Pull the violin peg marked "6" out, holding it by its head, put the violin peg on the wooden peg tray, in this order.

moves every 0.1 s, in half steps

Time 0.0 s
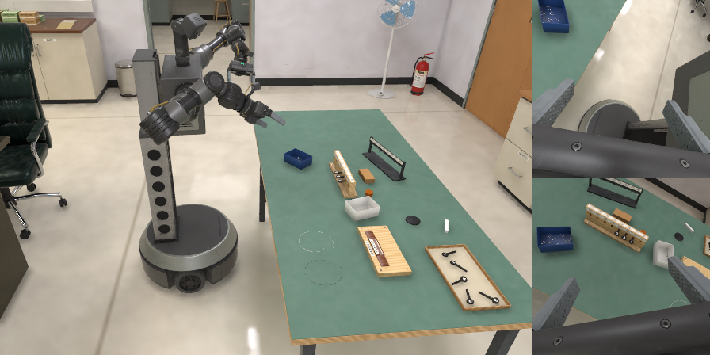C532 R514661612576561523556456429110e418639558 L475670737506566425407476471110e459627851

hold
B500500498
B500500491
B500500482
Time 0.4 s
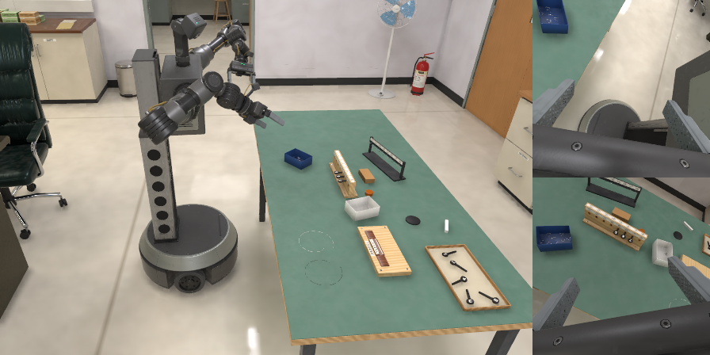C532 R512661610577561521555456429110e416639558 L476670736505566425407476473110e460627851

B500500472
R498500498 B500500465
R498500498 B500500457
L500500498 B500500449
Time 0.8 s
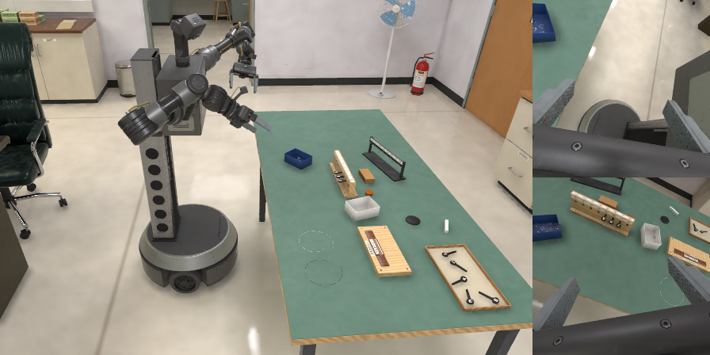C532 R500661598579561513546456423110e401639557 L478670727496566425404476483110e474627844

R498500498 B500500441
B500500436
B500500430
B500500427
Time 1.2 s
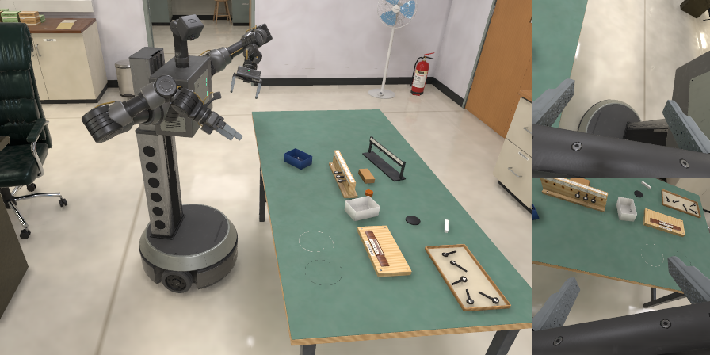C532 R475661580579561497530456415110e370639559 L479670710482566427403476502110e498627827

R498498502 B500500423
B500500419
B500500417
B500500416
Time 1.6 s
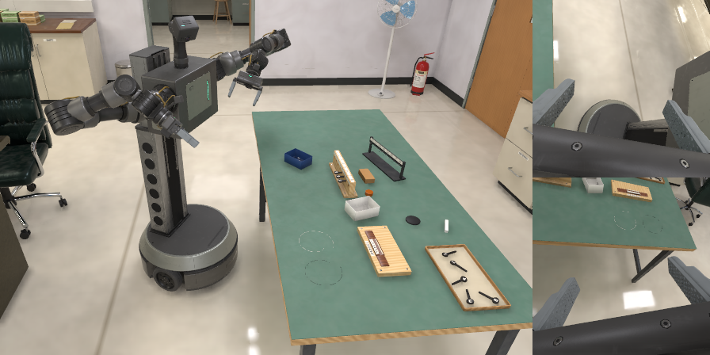C532 R441661565576561478509456411110e335639570 L476670691465566434406476526110e522627800

B500500417
R500500500 B500500418
B500500421
B500500424
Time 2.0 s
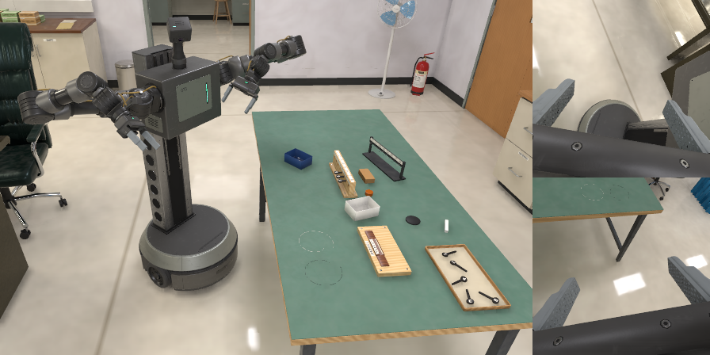C532 R404661559569561460487456411110e302639590 L469670672450566444416476548110e539627767

B500500428
B500500433
B500500439
B500500446
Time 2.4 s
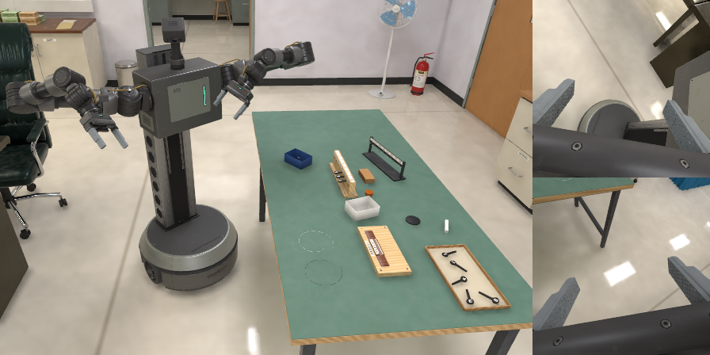C532 R374661561560561447470456415110e279639612 L460670659440566455426476563110e548627737

R502500500 B500500452
R502500500 B500500460
B500500468
R502498500 B500500477
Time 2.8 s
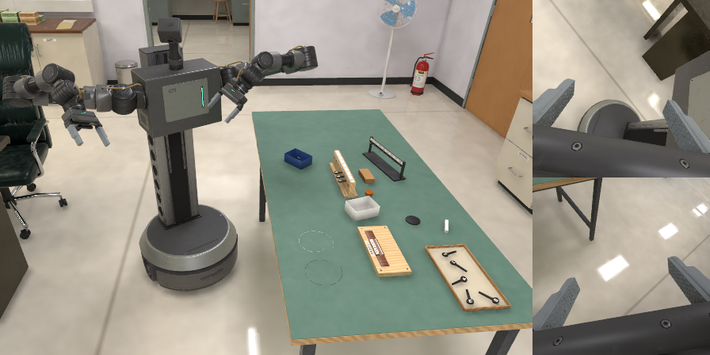C532 R357661565553561441460456419110e268639627 L453670653435566462434476571110e550627718

R504498501 L502500502 B500500486
B500500494
hold
hold
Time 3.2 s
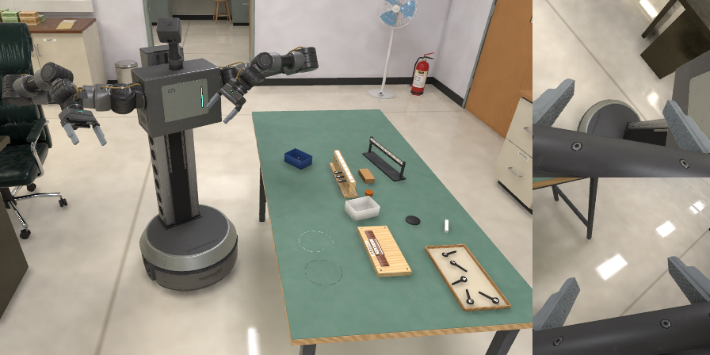C532 R355661565552561440459456420110e265639630 L452670652434566463435476572110e550627714

hold
hold
L508504497502494500500e493470519
L519506492502488498493e485440538
L527508492502484498500e468408554
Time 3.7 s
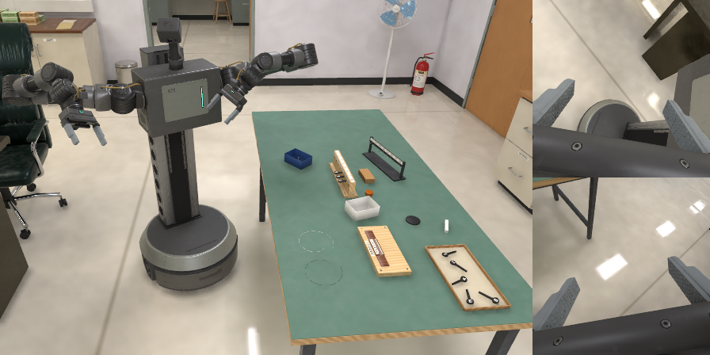C532 R355661565552561440459456420110e266639630 L454670651436566462433475570109e548622717

L530510490502482498500e452390554
L534510488504478499494e431374549
L534512486504476499500e407366532
L542512486504474499500e398374521
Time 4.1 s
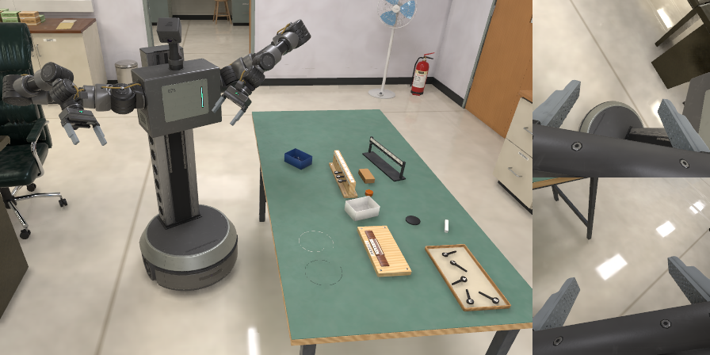C532 R355661565552561440459456420110e266639630 L460672649442568455424474559097e536598726

L547510484504474497494e432424513
L553512483504470497500e476476511
L559520482504464497494e507506509
L571524481504460497500e521518511
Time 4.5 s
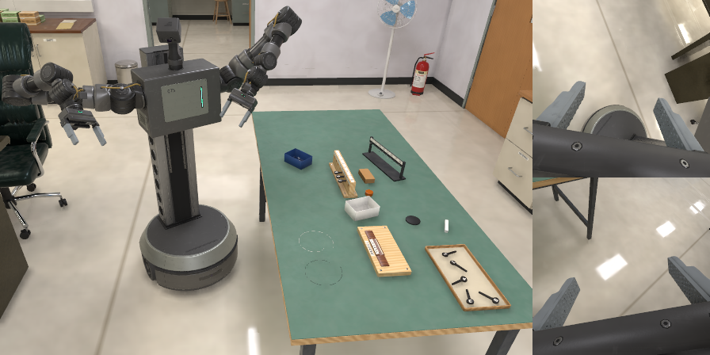C532 R355661565552561440459456420110e266639630 L470675646453570446413474542085e528590729

L577526480506460497494e529530510
L578526478506460497500e533536507
L576524476506460497494e531534498
R500500500 L572522477507460495500e525530491
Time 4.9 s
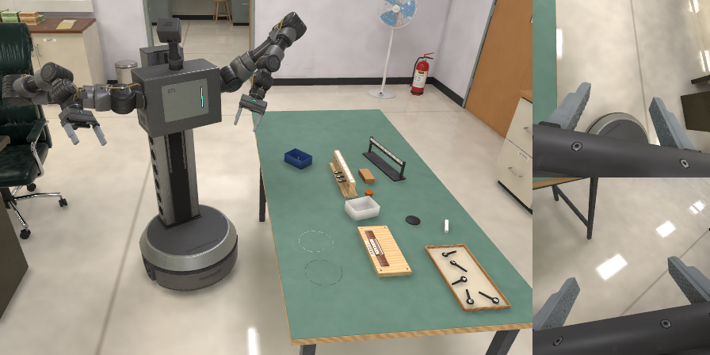C532 R355661565552561440459456420110e266639630 L485680642470573439405475516073e534596730

L571522479507458495495e522528487
L571522481506458497500e519526482
L571522481506460497494e519526478
L571522481506460497500e518526474
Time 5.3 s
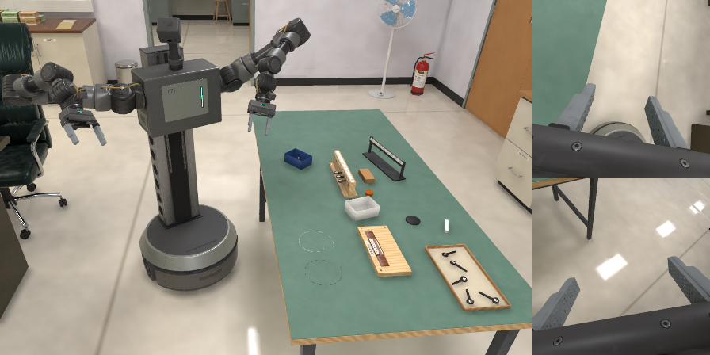C532 R355661565552561440459456420110e266639630 L499684638489577437404476488062e538602727

L571522481507460495494e514526470
L571522483507460495500e513526465
L571520485505460495494e513528463
R500500500 L571522485504458497500e507522461
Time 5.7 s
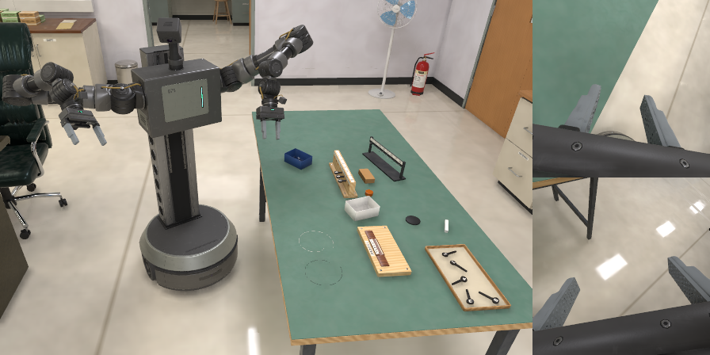C532 R355661565552561440459456420110e266639630 L513688635508579440410480461050e542608721

L569522485506458497494e504520456
L569522485506460497500e498516453
L569520485507460495494e492508453
L569520485507460495500e486500452
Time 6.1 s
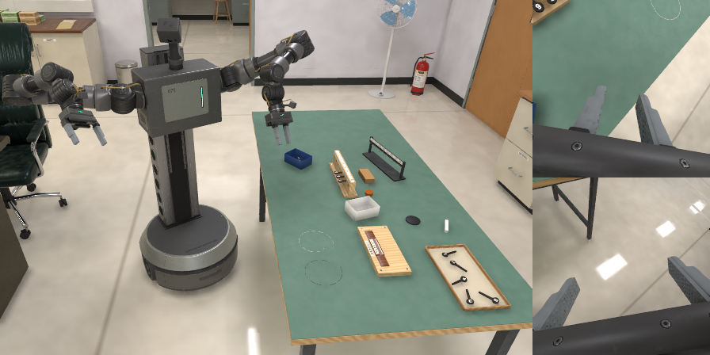C532 R355661565552561440459456420110e266639630 L527693632525581448424484437038e542611713

L569520485506460497495e486504452
L570520487506458497500e491510450
L568520487506460497494
L566520487507460495500
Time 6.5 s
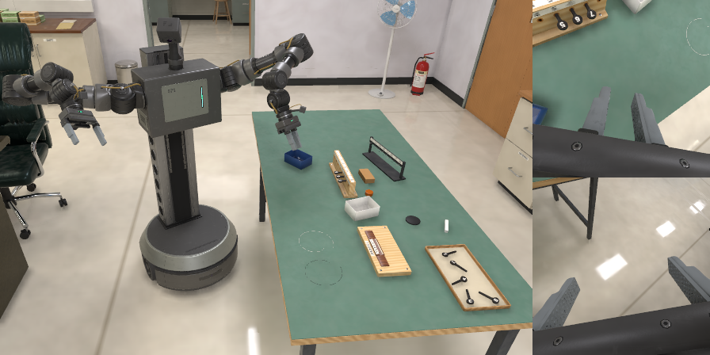C532 R355661565552561440459456420110e266639630 L540697629540583461444488418027e540613704

L568520487507460495496
L566520489505460495500
L566520489504460497500
L566520489506460497500
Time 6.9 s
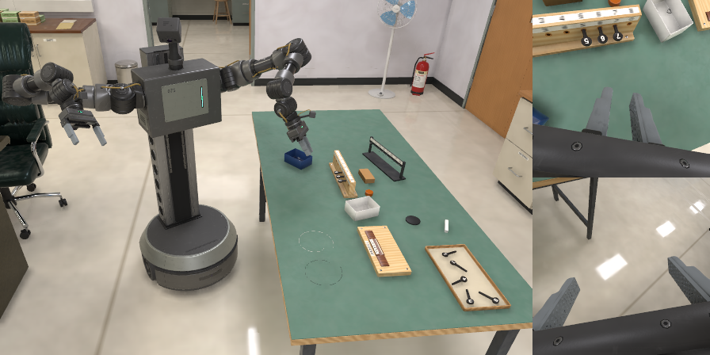C532 R355661565552561440459456420110e266639630 L554701627551583477468493406023e537616693

L566520489506460497500
L564522488507460495500
L562522490507460495500
L556528491504464497500
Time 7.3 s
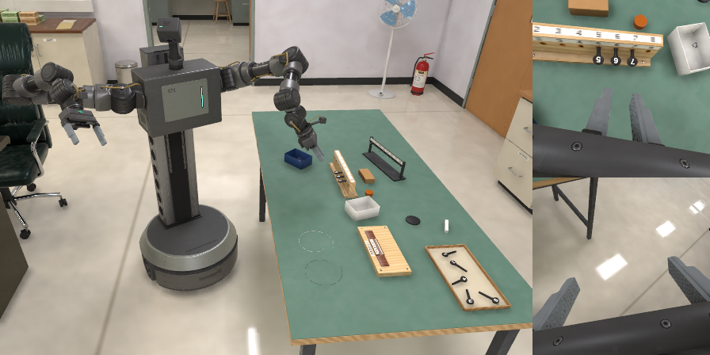C532 R355661565552561440459456420110e266639630 L566705625556583496495498400023e533622682

L549532495504472497500
L545540496502482498500
L538548499
L530546500e504532488
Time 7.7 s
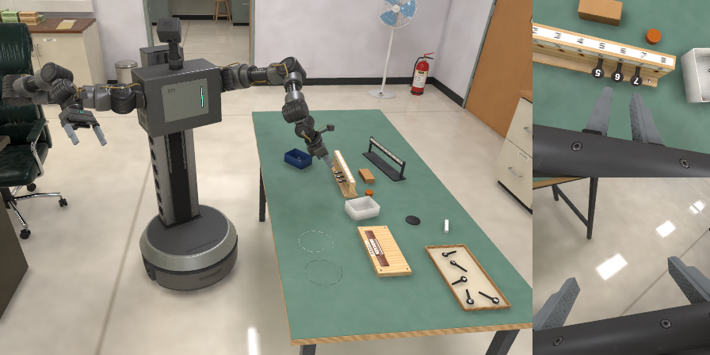C532 R355661565552561440459456420110e266639630 L575713624557582505509500400023e531631674

L520536501
L510520501
L504506501
L500502498
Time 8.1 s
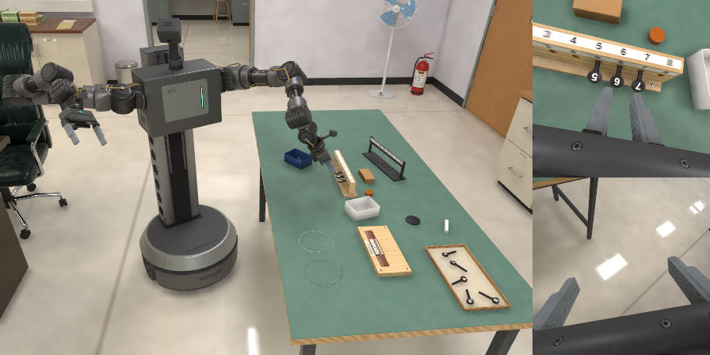C532 R355661565552561440459456420110e266639630 L578718624557582505509500400023e532633674

L500500500
hold
L504502503
L511510508500498500500
L518520513
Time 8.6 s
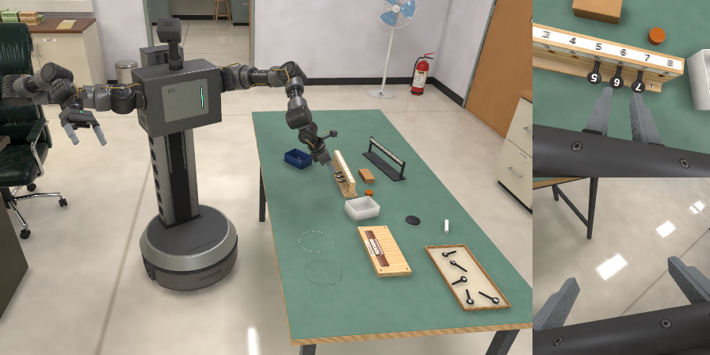C532 R355661565552561440459456420110e266639630 L579718624557582505509500400023e532634674

L522528513500498500500e517530508
L521528509e516534504
L520524505
L516520502
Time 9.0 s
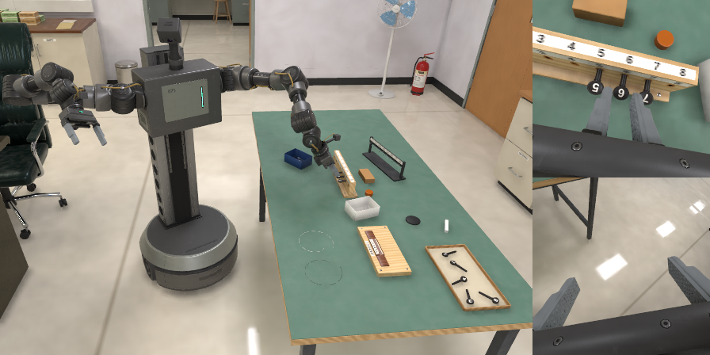C532 R355661565552561440459456420110e266639630 L583724626557582506510500401023e535640675

L512516502
L508514501e506520501
L508512501e506518501
L506510501e506516503
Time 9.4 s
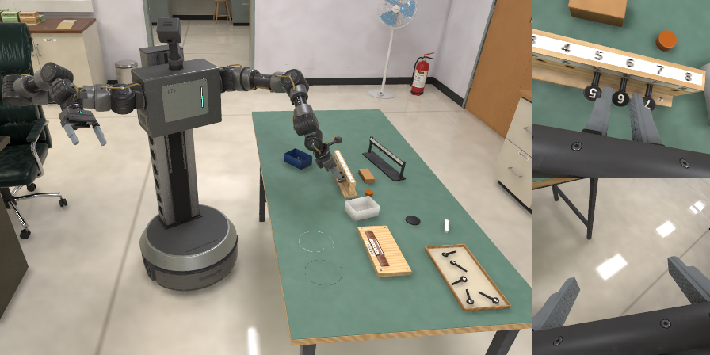C532 R355661565552561440459456420110e266639630 L585727626557582506510500401023e536643675

L504506501
L502502500
hold
L500500502500500500477
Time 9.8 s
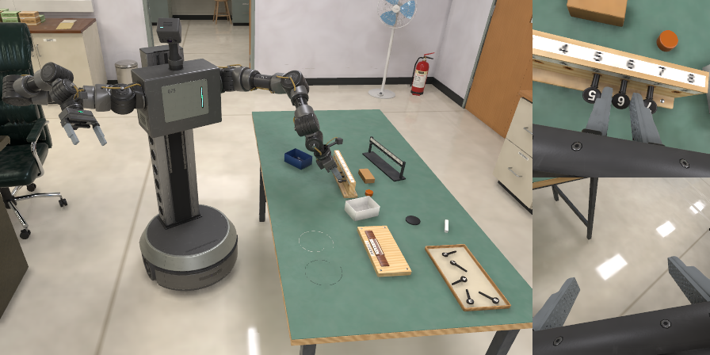C532 R355661565552561440459456420110e266639630 L586727626557582506510500400023e536644676

hold
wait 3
L498500500
L494500501
L492500501
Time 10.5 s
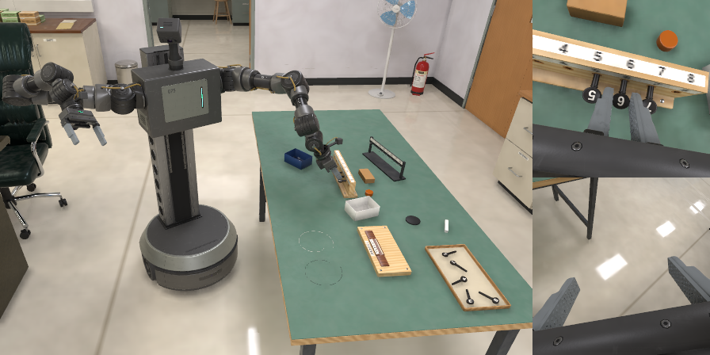C532 R355661565552561440459456420110e266639630 L586727626557582506510500400021e536644676

L488500500
L486500500
L482500498
L480500497
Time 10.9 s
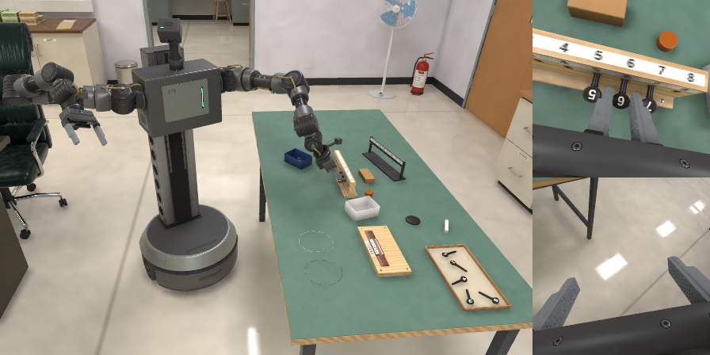C532 R355661565552561440459456420110e266639630 L585727626558581506510500401021e536644676

R496500501 L480500497
L484500498
L484500498
L478500497
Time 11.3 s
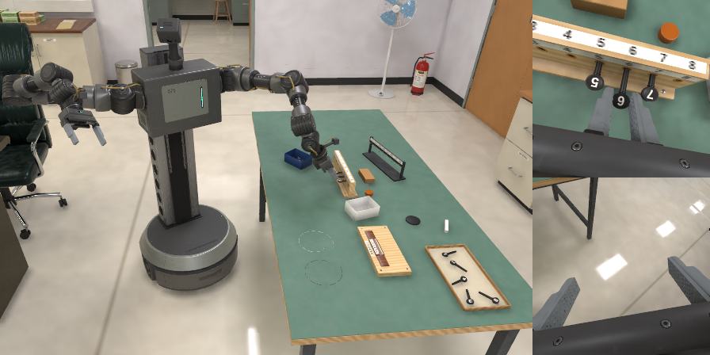C532 R355661565552561440459456420110e265639631 L581728626557582506510500400021e535643675

R502498500 L470500498
L464496499
R500500500 L462492497
L470480498
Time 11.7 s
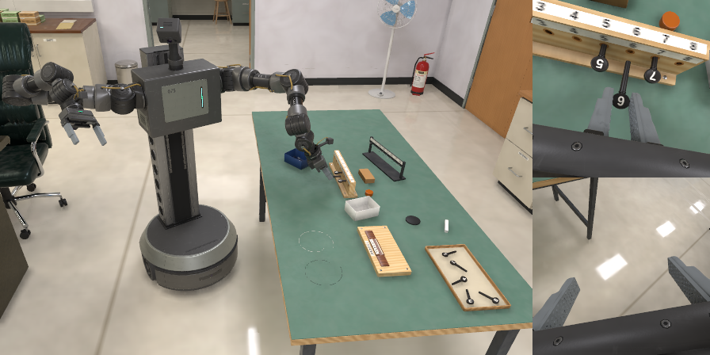C532 R355661565552561440459456420110e266639630 L575727625557582505510500400021e535642675

L482464500
L494448501
L500438500
L502444500
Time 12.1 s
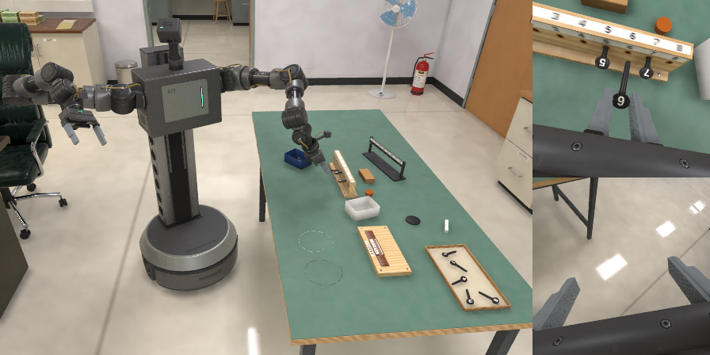C532 R355661565552561440459456420110e266639630 L573718625557582505510500400021e534636676

L500458500e492468501
L500476500e492476499
Le493486495
hold
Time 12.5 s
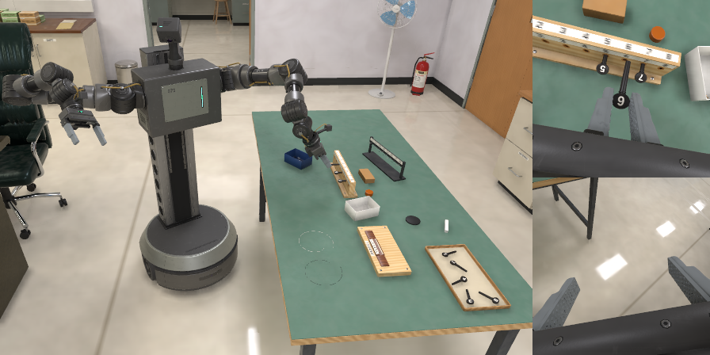C532 R355661565552561440459456420110e266639630 L573712625557582506510500400021e533632676

hold
hold
B502500499
B508500499
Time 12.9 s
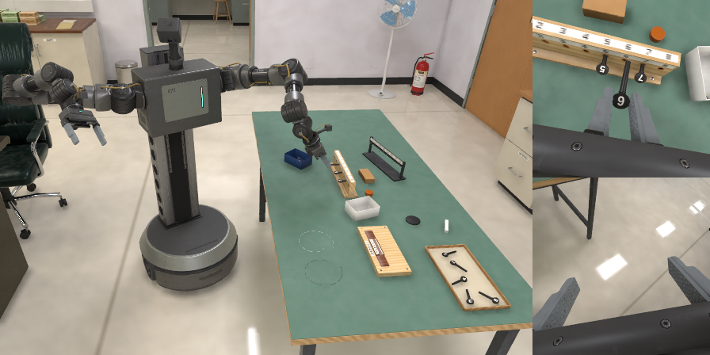C532 R355661565552561440459456420110e266639630 L573712625557582506510500400021e533631675

B515500499
B523500499
B531500499
B538500498
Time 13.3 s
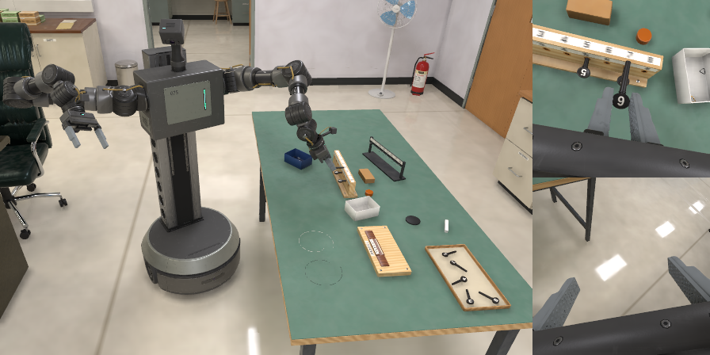C532 R359661558552560440459456420110e270639623 L577712617557582505510500400021e538631667

B544500498
B551500497
B556500497
B560500497
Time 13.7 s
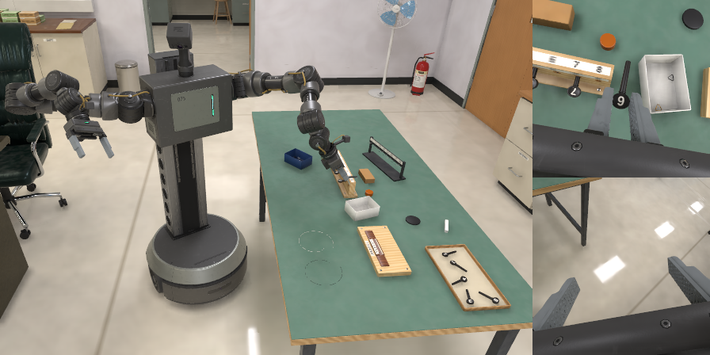C532 R370661540552560439458456421110e281639606 L588712597557582505509500400021e549631648

B564500497
B567500496
B570500496
B572500496
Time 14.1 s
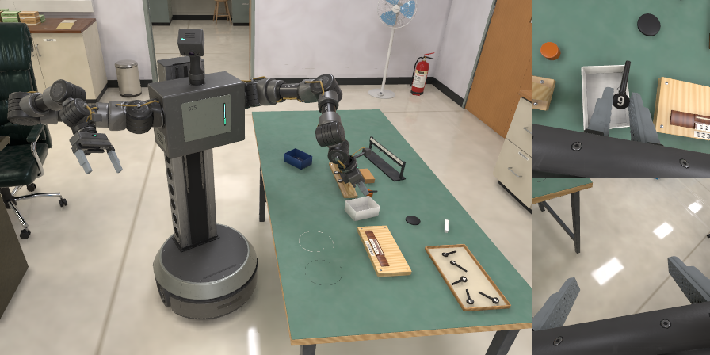C532 R384661516551560439457456421110e296639583 L603712571557582504508500400021e564631623

B572500496
B571499496
B571499496
B569500498
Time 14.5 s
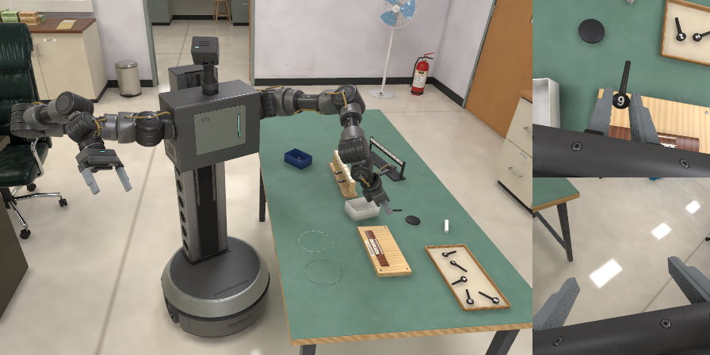C532 R398661490550561438456456422110e311639558 L618712542557582504506500400021e580632594

B566500499
B561500497
B558500496
B553500497
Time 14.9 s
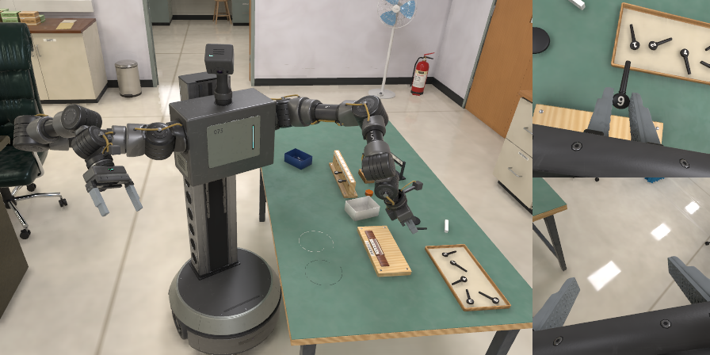C532 R412661467550561438456456422110e325639536 L632712518557582504506500400021e594632571

L500498502 B547500497
B540500498
B534500498
B527500499
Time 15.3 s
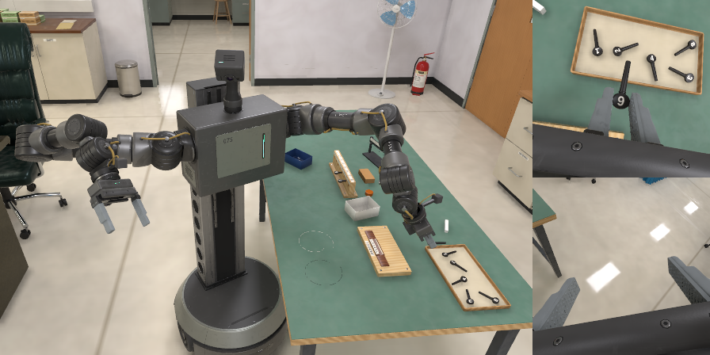C532 R420661452549561438455456422110e334639521 L640712501557582503505500400021e603631554

B519500499
B511500500
hold
hold
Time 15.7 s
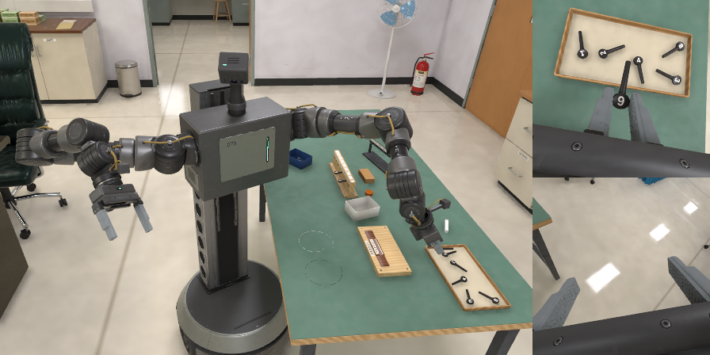C532 R422661447549561438455456422110e336639517 L643712496557582503505500400021e606631549

hold
hold
hold
L510512499500506500500
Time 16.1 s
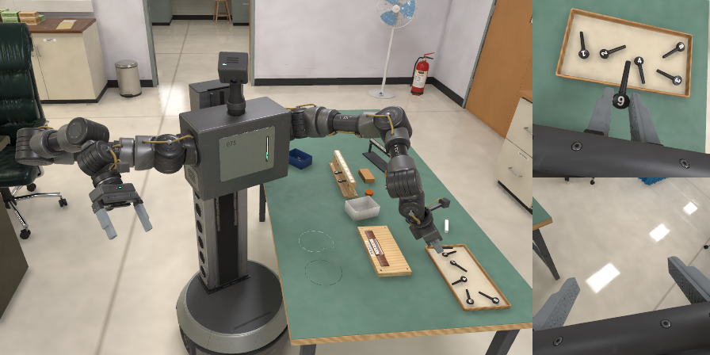C532 R422661447549561438455456422110e336639517 L643712497557582503505500400021e606631549

L520522503500512502500
L532538504500518502500
L540548503499522504500
L546556502499526504500
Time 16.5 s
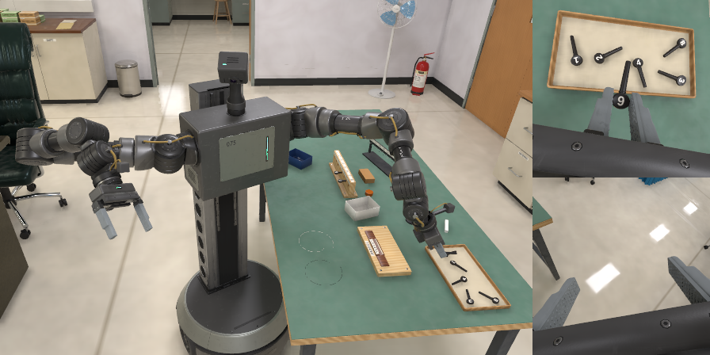C532 R422661448549561438455456422110e336639517 L648719497556583497494500400021e610635553

L546556502499526504500e541544540
L544552502499526504500e542554544
L540548503499524504500e537550541
L534542503500520502500
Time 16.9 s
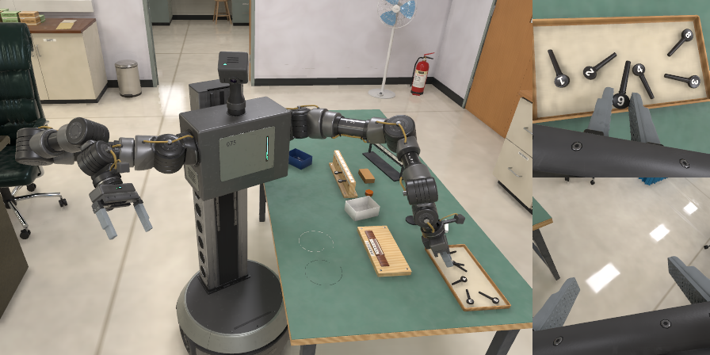C532 R422661448549561438455456422110e336639517 L657729498552585488477500403021e617644561

L524534501500512500500
L516530500500506500500
L510526497
L508522499
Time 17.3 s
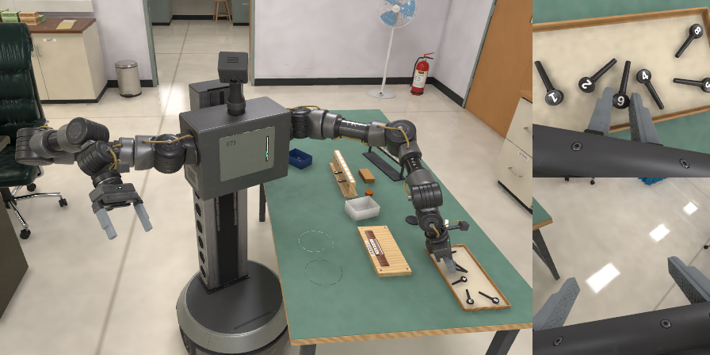C532 R422661448549561438455456422110e336639517 L661736498551585485472500404021e619649562

L502518498
hold
hold
L500502500
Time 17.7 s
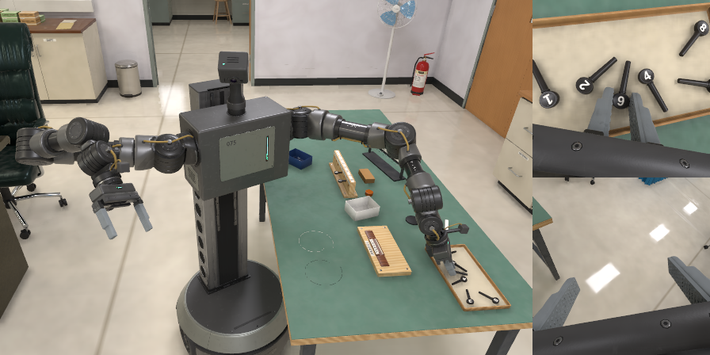C532 R422661448549561438455456422110e336639517 L661738498551585485472500404021e619650562

hold
hold
L500502500500500500512
hold
hold
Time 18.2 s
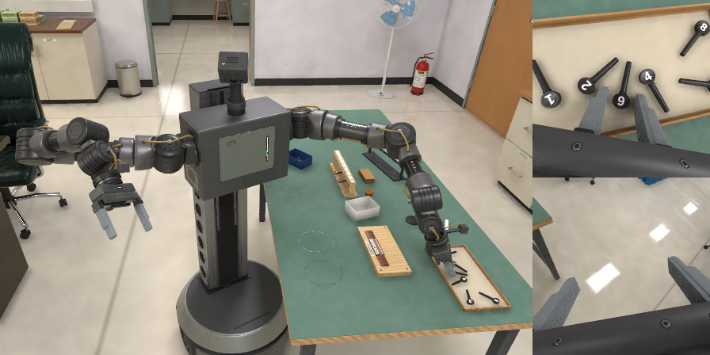C532 R422661448549561438455456422110e336639517 L661738498551585485472500404033e619650562

hold
L500494500
L500482500
L496464501500500500507
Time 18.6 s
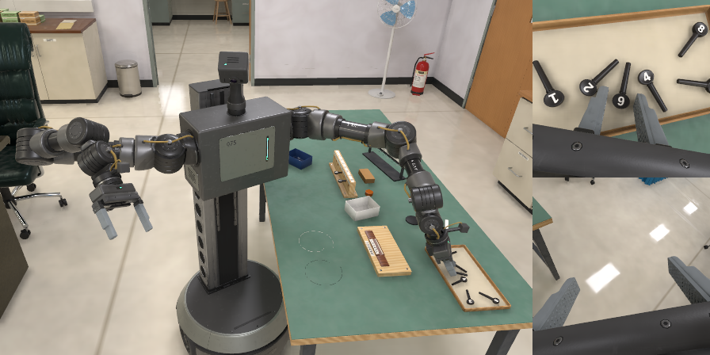C532 R422661448549561438455456422110e336639517 L661736498551585485472500404039e619650562

L489452505
L479442507500500500511
L472434510
L468434510500500500507
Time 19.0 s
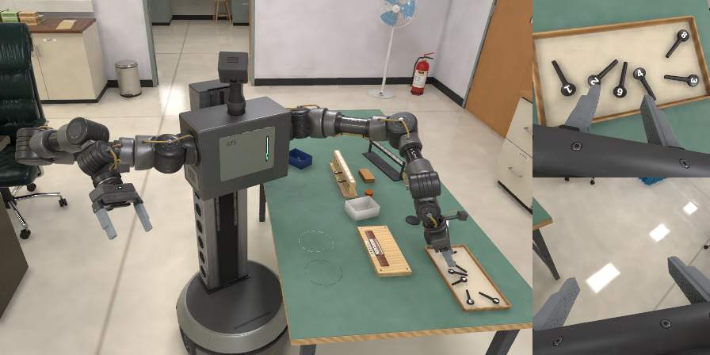C532 R422661448549561438455456422110e336639517 L657724499551585485471500404057e620643565

L471442508
L479458507
L485470504
L492484503
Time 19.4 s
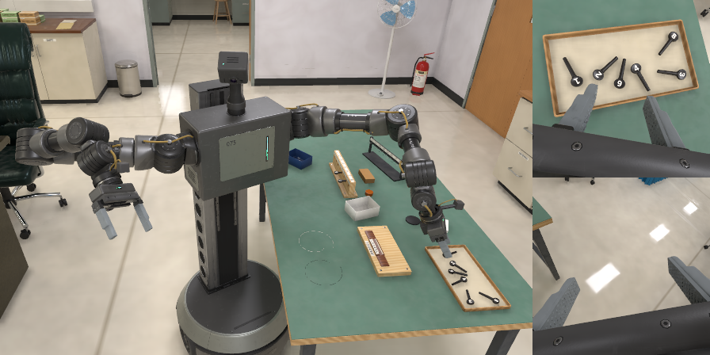C532 R422661448549561438455456422110e336639517 L653716500551584485471500404058e620637567

L496492501
L500498500500500500503
hold
hold
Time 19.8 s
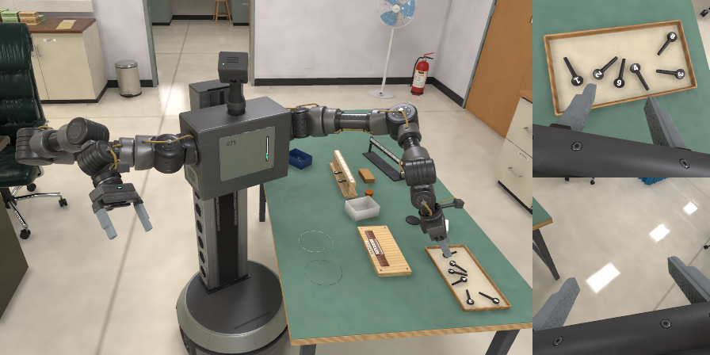C532 R422661448549561438455456422110e336639517 L653716500551584484471500404061e619636567

hold
hold
hold
hold
